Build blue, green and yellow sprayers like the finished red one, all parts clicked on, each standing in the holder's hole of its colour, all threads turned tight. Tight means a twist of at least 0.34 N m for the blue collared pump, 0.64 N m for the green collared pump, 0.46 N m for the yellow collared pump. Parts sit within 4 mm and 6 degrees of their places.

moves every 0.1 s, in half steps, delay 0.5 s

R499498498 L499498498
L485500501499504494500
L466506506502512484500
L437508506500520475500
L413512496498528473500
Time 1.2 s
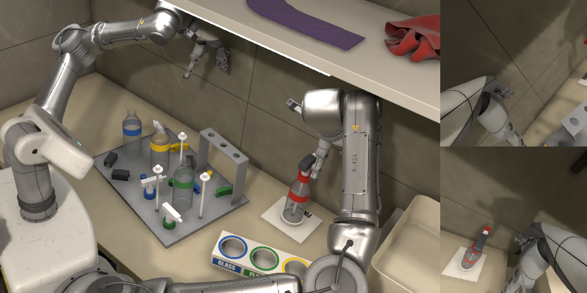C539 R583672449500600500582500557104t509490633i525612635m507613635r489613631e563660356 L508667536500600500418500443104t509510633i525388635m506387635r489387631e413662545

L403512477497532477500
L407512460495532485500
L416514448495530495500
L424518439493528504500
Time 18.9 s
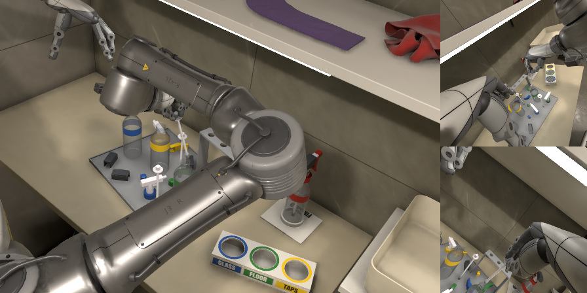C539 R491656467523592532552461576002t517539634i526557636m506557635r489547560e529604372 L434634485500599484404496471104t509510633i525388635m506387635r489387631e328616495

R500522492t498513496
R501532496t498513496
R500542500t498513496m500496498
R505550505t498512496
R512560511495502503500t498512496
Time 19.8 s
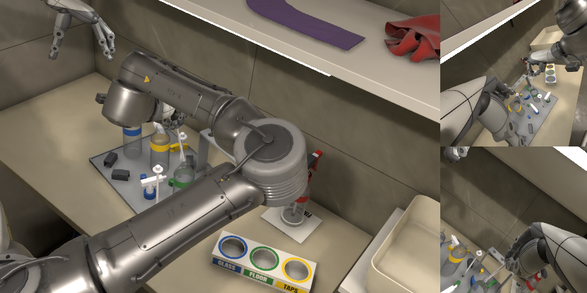C539 R491663467521592533553461576001t517540634i526557635m506557635r489547560e530609373 L434634485500599485404496471104t509510633i525388635m506387635r489387631e328616495

R520568521479500520500t498512496
R512556511484500515500t498513496
R507540504492500508500t498513496
R502528499t498513496
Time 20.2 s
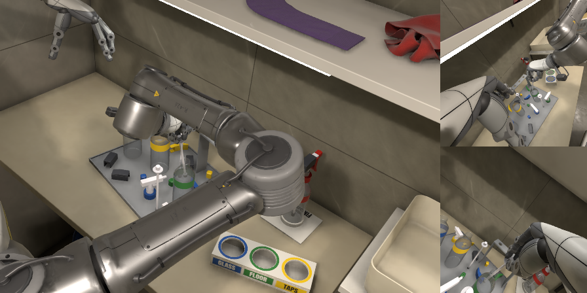C539 R494677471517595527555468578001t517539634i526557635m507557635r489547560e531617376 L434634485500599485404496471104t509510633i525388635m506387635r489387631e328616495

R499522496t498513496
R499512498t498513496
Rt498513496
Rt497513496m500497499
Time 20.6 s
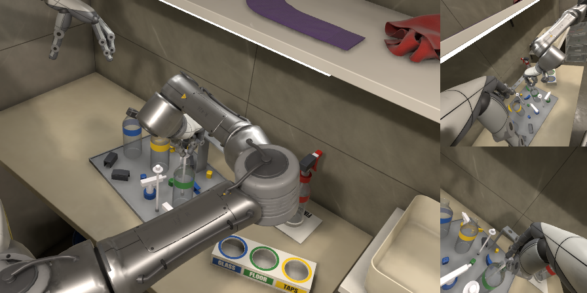C539 R498692476504599512558488581001t517539634i526557635m507557635r489547560e532627379 L434634485500599485404496471104t509510633i525388635m506387635r489387631e328616495

Rt497513495
Rt497513495
Rt497513496
Rt497513496
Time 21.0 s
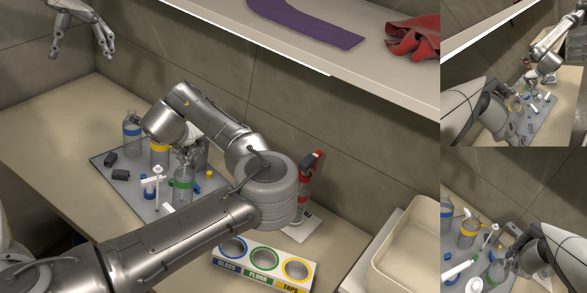C539 R498697476503599511558490581001t517539634i526557635m507557635r489547560e532630380 L434634485500599485404496471104t509510633i525388635m506387635r489387631e328616495

Rt497513496 Lr500502500
Rt497513496 Lr499521500
Rt497513496 Li501500500r499555485
Rt497513496 Lr500563458
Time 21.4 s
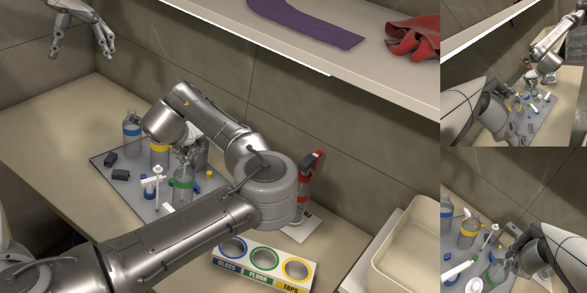C539 R498697476503599511558490581001t517539634i526557635m507557635r489547560e532630380 L434634485500599484404496471104t509510633i525388635m506387635r489387631e328616495

Rt497513495 Lr501545444
Rt497513495 Lr502516457
Rt497513495
Rt497513496 Lr501500494
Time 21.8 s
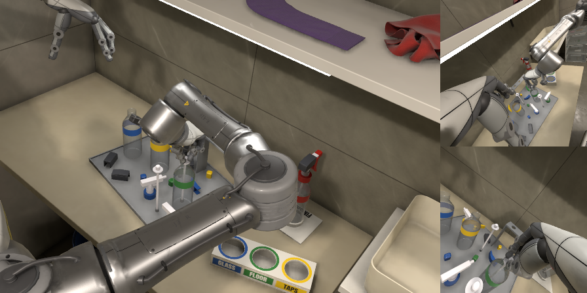C539 R498697476503599511558490581001t517539634i526557635m507557635r489547560e532630380 L434634485500599484404496471104t509510633i525388635m506387635r488400632e328616495

Rt498510497i498493498m500498499 Lr500500498
Rt499503499i499498499m500499500
Rt500499500i500501500m500501500
hold
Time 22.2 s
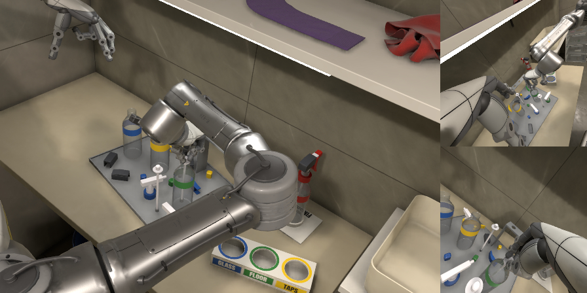C539 R498697476503599511558490581001t517540634i526557635m507557635r489547560e532630380 L434634485500599484404496471104t509510633i526388635m506387635r489457575e328616495

Rt500499500i500501500m500501500
Rm500501500
Rt500497500i500503500m500504500
Rt499492500i500509499m500510500r500499503
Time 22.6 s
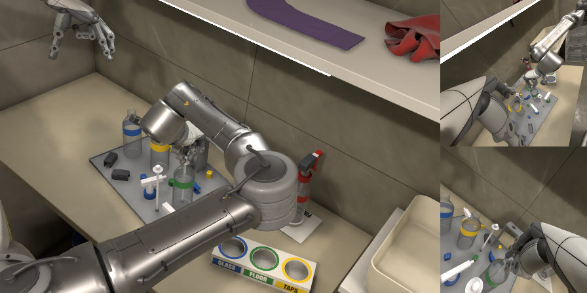C539 R498697476503599511558490581003t517539634i527558636m507557635r489547560e532630380 L434634485500599484404496471104t509510633i526388635m506387635r489456572e328616495

Rt498487500i501514499m500516500r500497506
Rt498487500i499510500m500511501r500497507
Rt499495500m500505500r500498507
Rt500502500m500499500
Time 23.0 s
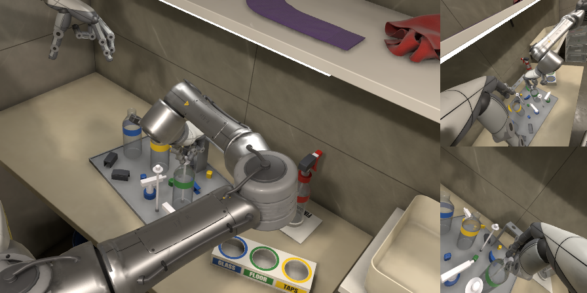C539 R498697476503599511558490581005t516538634i527560636m507558635r489547560e532630380 L434634485500599484404496471104t509510633i526388635m506387635r489456572e328616495

R499494496t501505500r500500503 L497502495498500500500t501496501i500502501m500502500
R499478496i500499500r500500502 L489522495487502493500t501493501i500506501m500505500
R499462496 L484546496474502488500t502490500i500509500m500508500
R500452492 L495570497461496483500t502490500i500508500m500510500
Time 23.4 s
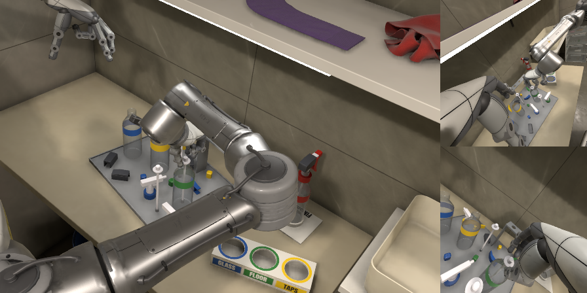C539 R498697476503599511558490581032t514525634i527572635m507573635r489544567e532630380 L434634485500599484404496471104t509510633i526388635m506387635r489456572e328616495

R505452489 L516586500455492479500t502490500i500505498m500511500
R524460477 L548586505463486483500t502490500i500505499m500511500
R539472464 L576578509473482492500t502490500i500508500m500511500
R553484451 L594566511486480499500t502489500i500510500m500511500
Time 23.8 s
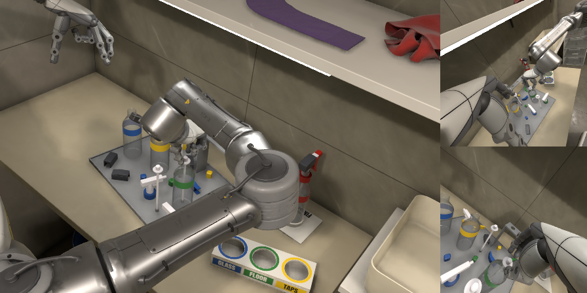C539 R498694476503599511558490581027t515529634i526572635m507571635r489544571e532629380 L433637485503598478404496472096t510505634i526393637m506391635r489456572e324615493

R556490445 L600556511495478503500t502490500i500511500m500511500e588584580
R543494455 L602548513503476505500t502490500i500511500m500511500
R526496469 L601544515510474509500t501491500i500511500m500511500
R512498484 L600544521518472510500t501492500i500511500m500505500
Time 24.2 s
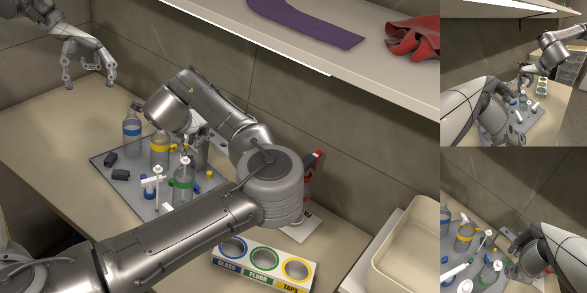C539 R501685473503599511558489581026t515529634i526571635m507571635r489543571e533624376 L439654485516587453406499466073t512492634i526402635m506404635r489456572e319613488

L601544525524472512500t500498500i500505500m500505500
L598548529532472514500t500498500i500505500
L591552531537472517500t500497499m500503499r500500499
L583558534545472519500t501483496i499510498m500508497r500500497
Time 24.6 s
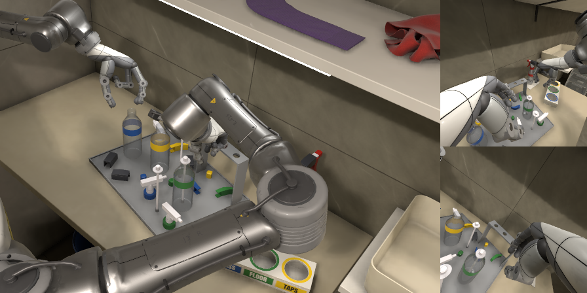C539 R511684464503599511558489581026t515529634i526571635m507571635r489543571e539622363 L461666488520586453412494452047t514480634i526415636m506418635r489456572e336629504

L570558535549474518500t500499500i500501500m500501500r500500499
L549548528542480514500t500494499i500504499m500503500
L528534519531486509500t498508502i501496501m500496502r500500502e565512493
L510516509518492504500r500500501e534504496
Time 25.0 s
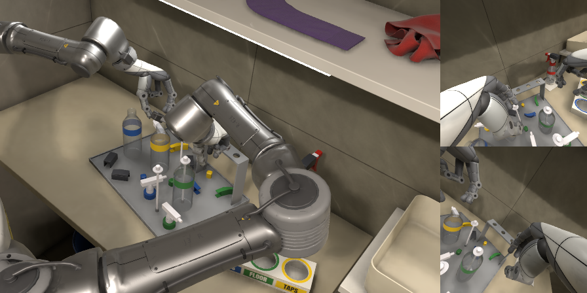C539 R512684463503599511558490581026t515529634i526571635m507571635r489543571e540622361 L481676496518594473424496435034t514475634i526424636m506424635r489456572e362642513

L501502502e515506497
Le504506499
hold
hold
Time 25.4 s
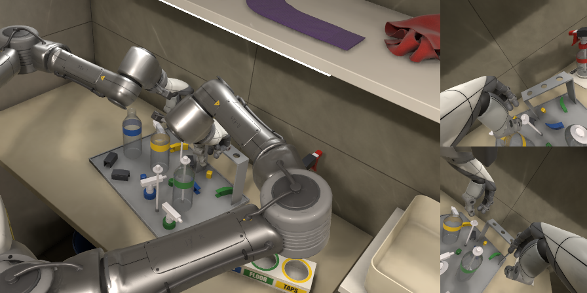C539 R512684462503599511558490581026t515529634i526571635m507571635r489543571e540622361 L493688504508600503435508424023t516468633i525429635m506428634r489456571e386650513

hold
L501514496
L501530496
L500538498
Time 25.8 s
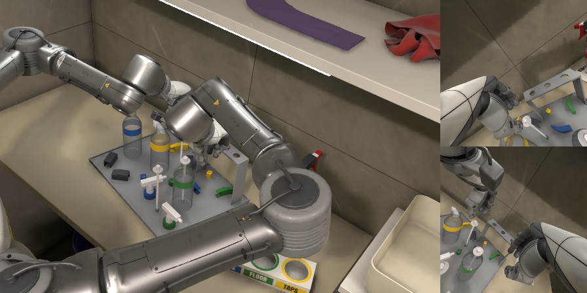C539 R512684462503599511558490581026t515529634i526571635m507571635r489543571e540622361 L494689505507599509437511423031t515473634i526426635m506425635r489456571e390650512

L500536500
L500530500
L500522498
L501512496
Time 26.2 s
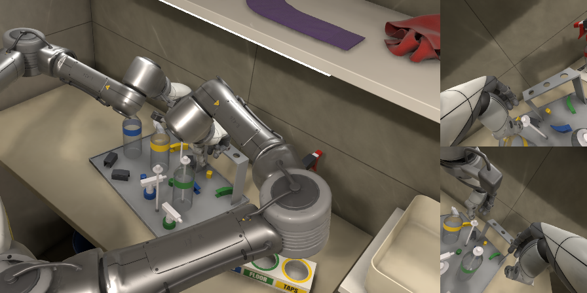C539 R512684462503599511558490581026t515529634i526571635m507571635r489543571e540622361 L494692505507599509437511423031t515473634i526426635m506425635r489456571e390651512

hold
L499498498
Lt500498500i500502500m500502500
Lt501495500i500505500m500505500
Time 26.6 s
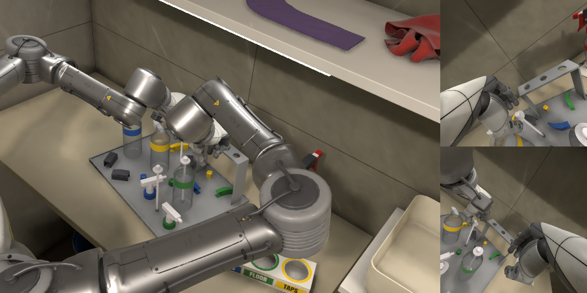C539 R512684463503599511558490581026t515529634i526571635m507571635r489543571e540622361 L494699506507599509437511423031t515473634i526426635m506425635r489456571e390656512

Li500505500
Lt501496500i500506500m500505500
Lt501497500i500506500m500505500
Lt500497500i500506500m500505500
Lt501497501i500506500m500505500
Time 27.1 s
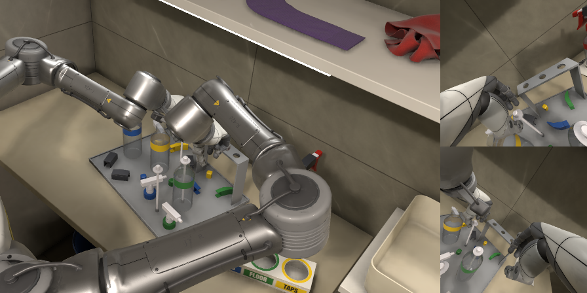C539 R512684463503599511558490581026t515529634i526571635m507571635r489543571e540622361 L495700506507599509437511423030t515472634i526427636m506426635r489456571e390657512

Lt501497501i500506500m500505500
Lt500501500i500506500m500501500
Li500506500
Lt501493498i499502499m500504498
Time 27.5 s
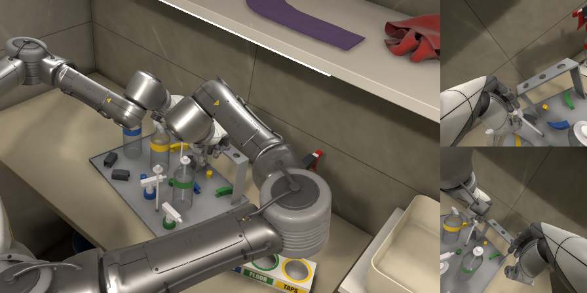C539 R512684463503599511558490581026t515529634i526571635m507571635r489543571e540622361 L495700506507599509437511423017t516467634i526434636m506433636r489456571e390657512

Lt502487497i499502498m500505498r500500498
Lt501488498i499502498m500505498r500500497
Lt501493499r500500497
Lt500495499i499504499m500503499r500500497
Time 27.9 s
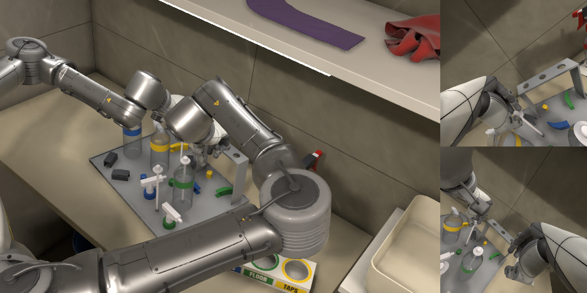C539 R512684462503599511558490581026t515529634i526571635m507571635r489543571e540622361 L494700505507599509437511423012t516467635i526441636m506435636r489456571e390657512

Lt500494498m500505498r500500497
Lt500493498i499505498r500500497
L500496498t500491497i498505498m500506498r500500497
L500476498t500489497i498506498r500499497
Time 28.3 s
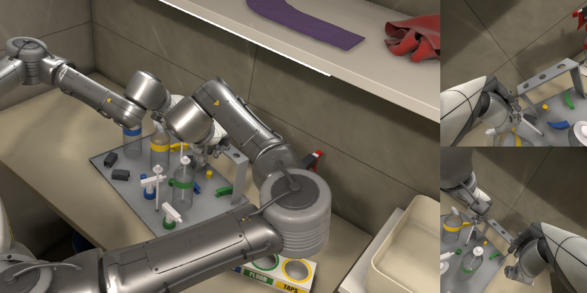C539 R512684462503599511558490581026t515529634i526571635m507571635r489543571e540622361 L495700506507599509437511423003t517460634i526442635m506438635r489456569e390657512

L499452498t500490497i499505499r500499497
L499428496502502500500t500492497i499504498m500504498r500499497e503456503
L499414496501508496500t500492497i499504498r500499498
L493410494500526484500t500491497
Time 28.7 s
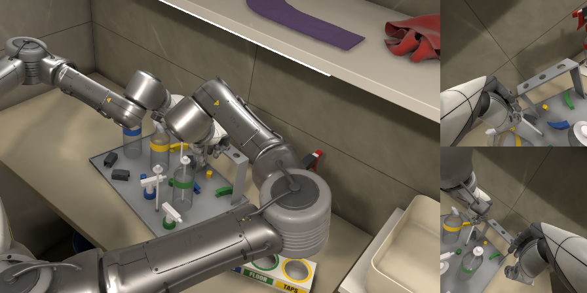C539 R512684462503599511558490581026t515529634i526571635m507571635r489543571e540622361 L495700505507599509437511423003t517460634i526443635m507439635r489456566e390657512

L485414492499544469500t500492498r500498499
L466414494503556462500t500491497i499504499
L448412496507558463500t500490497m499505498
L428416500512554468500t500488496i499505498m499506497e357458481
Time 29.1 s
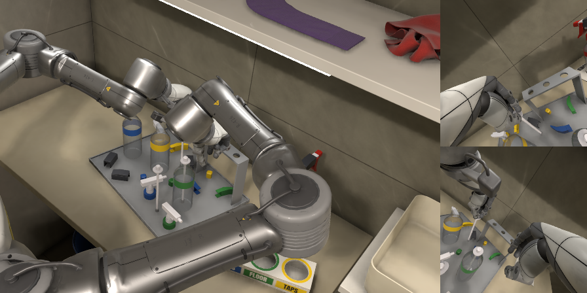C539 R512684463503599511558490581026t515529634i526571635m507571635r489543571e540622361 L495689505508599509436512424002t517460634i525443635m507439635r489455562e390652512

L418424501517548473500t500488496i499506498e355442469
L408436505519540480500t500488496m500507497
L403448512521532488500t500488496
L398464522523522499500t500488496
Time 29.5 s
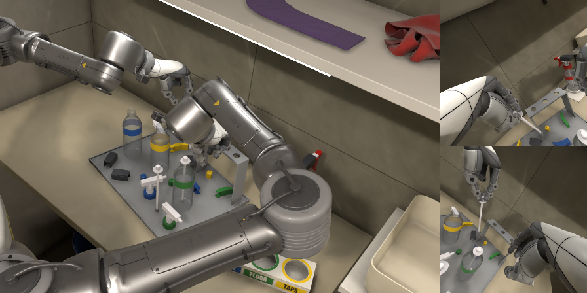C539 R512684463503599511558490581026t515529634i526571635m507571635r489543571e540622361 L491671504530595504419528448002t517460634i525443635m507439635r489453560e374646514

L399478530523512507500t500487496
L407496536520498519500t500487496
L421510541518488527500t500487496
L446516537515484526500t500488496
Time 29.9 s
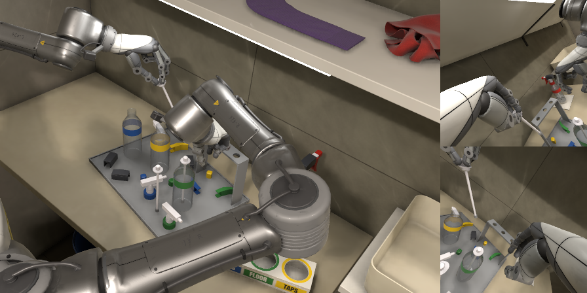C539 R512684463503599511558490581026t515529634i526571635m507571635r489543571e540622361 L474656506547588503414547480001t517459634i526444635m506440635r489453560e344634507

L469514528508486520500t500488496
L485508513503492513500t500488496
Lt499488495
L499498496501498502500t499488495
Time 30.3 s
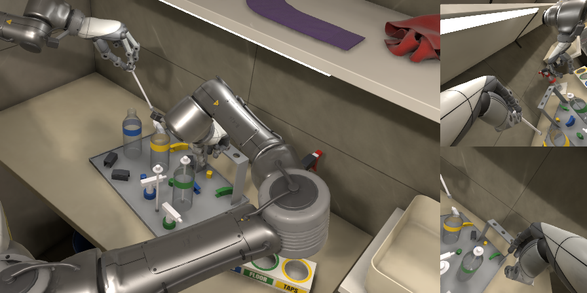C539 R512683462503599511558490581026t515529634i526571635m507571635r489543571e540622361 L454653513540590515410542492001t517459634i526444635m506440635r489453560e324619494

L499498496t499488495
Lt499488496
Lt499488496
L500500498t499488496
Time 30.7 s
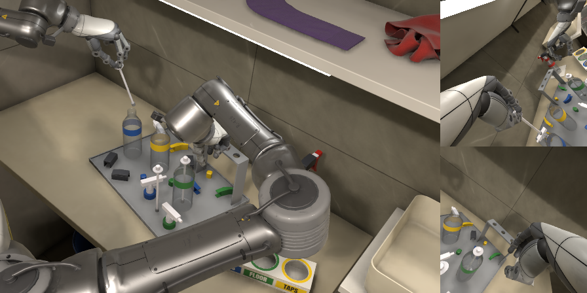C539 R512684463503599511558490581026t515529634i526571635m507571635r489543571e540622361 L447656519528593523406531487001t517459634i526444635m506440635r489453560e321617492

L500506500498500500500t499487496
R499498496 L498516500496500501500t499487496
L499526498t499487496
L500532498t499488495
L502538500t499488495
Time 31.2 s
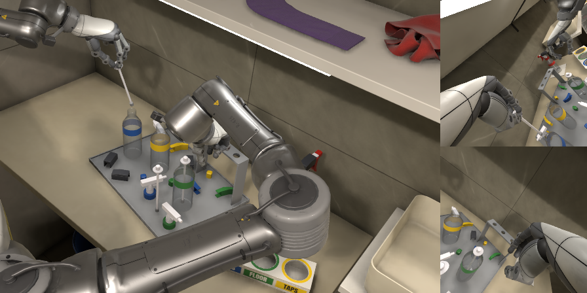C539 R512684463503599511558490581026t515529634i526571635m507571635r489543571e540622361 L447656519527593523406531486001t517459634i526444635m506440635r489453560e322617492

L505546503t499488495
L512558511498502501500t499487496
L518568519495502505500t499487496
L524570528487500511500t499487496
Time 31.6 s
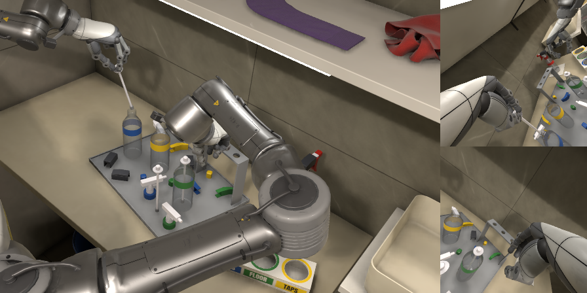C539 R512684462503599511558490581026t515529634i526571635m507571635r489543571e540622361 L447659519526594521406530486001t517459634i526444635m506440635r489453560e322618492

L527568533479498518500t499488496
L527568527477500519500t499488495e564536542
L520568519477500519500t499488495
L512554511484500515500t499488495
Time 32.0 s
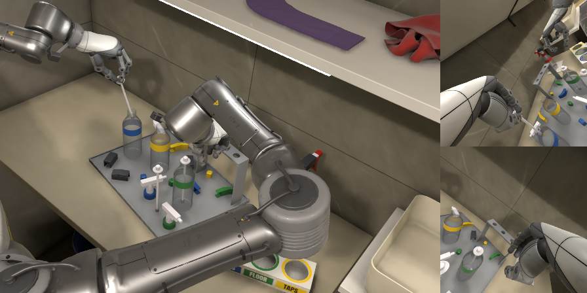C539 R512683462503599511558490581026t515529634i526571635m507571635r489543571e540622361 L448669521526594521405529486001t517459633i526444635m506440635r489453560e324621495

L505540503492500508500t498487496
L500530500t498487496i499504498
L499522498t498487496
L499510496500500500500t498488495
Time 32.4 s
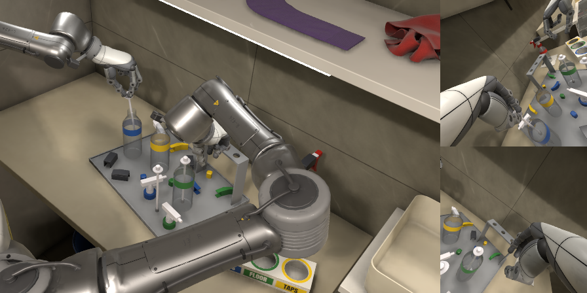C539 R512684463503599511558490581026t515529634i526571635m507571635r489543571e540622361 L453685527515599507403517483001t517459634i526444635m506440635r489453560e334630503

L501502496t498488495
Lt498488496
Lt498487496
Lt498487496
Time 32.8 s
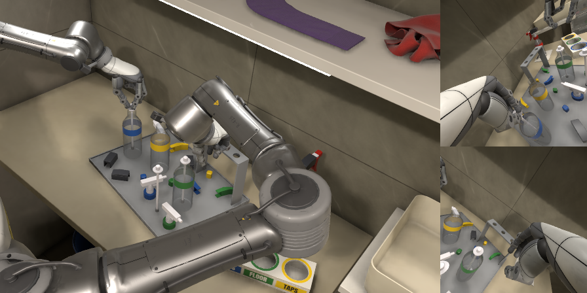C539 R512684462503599511558490581026t515529634i526571635m507571635r489543571e540622361 L455696529508600499402508482001t517459634i526444635m506440635r489453560e340634506

Lt498487496
Lt498491497i499503499m500505498
Lt499497499i500501500m500502499
Lt500501500i500499500m500499500
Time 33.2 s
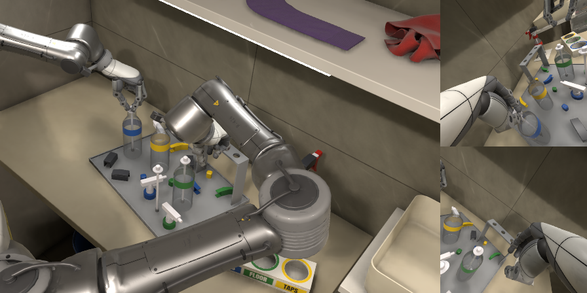C539 R512684462503599511558490581026t515529634i526571635m507571635r489543571e540622361 L455697529508600499402508482001t517459633i526444635m506440634r489453560e340635506

hold
Lt500501500i500499500m500499500
Lt500502500i500499500m500499500
Lt499504500i500496500m500497500
Lt499509500i500489500m500492500r500501503
Lt498513500i500483500m500488500r500501506
Li499483500m501488501
Lt499503500i499487500m501490501r500501506
Lt500499501i499498501r500502505
Li500504501m500496502r500502504
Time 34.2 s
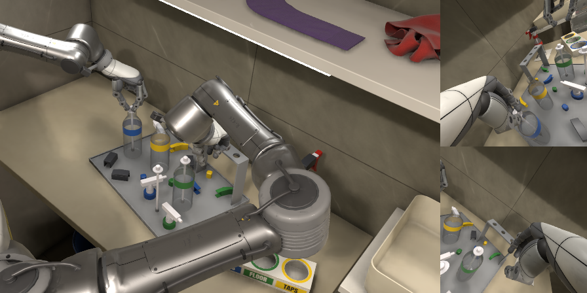C539 R512684462503599511558490581026t515529634i526571635m507571635r489543571e540622361 L455697529508600499402508482006t517462633i526441634m506437634r489453560e340635506

Li500506501
Lt500499500m500500502
Lm500501502r500500501
R497498497500498500500t500498500i500503500m500503500 L499498496m500501501
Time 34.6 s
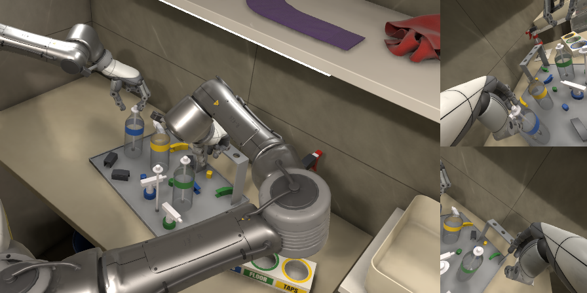C539 R512684462503599511558490581026t515529634i526571635m507571635r489543571e540622361 L455697529508600499402508482032t515472634i525422634m507425634r489455568e340635506

R484498500500494500500t500497500 L499482498m500501501
R467496503500492498500 L499460498m500503499
R443496505499488498500 L499454498m500503499
R424496509499486498500 L497460495
